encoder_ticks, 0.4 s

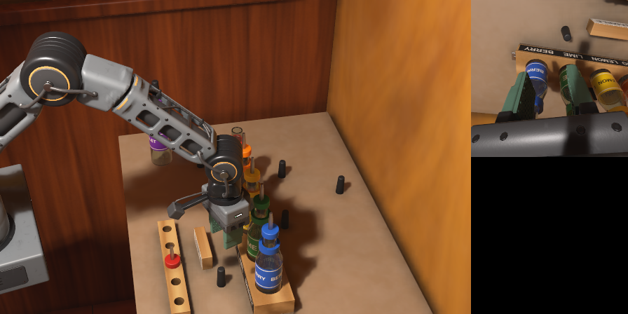R joints 22 39 92 0 48 -31, 528 -185 196, 1 -1 -100, -16 99 -1, 42. Torso joints 554. Base. Camera 185 -1098 1178, 29 72 -63, 93 -37 0
2293,2493,3096,2045,2598,1699,42,554,0,0,2048

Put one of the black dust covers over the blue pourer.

2253,2595,3123,2044,2476,1841,42,554,0,0,2048
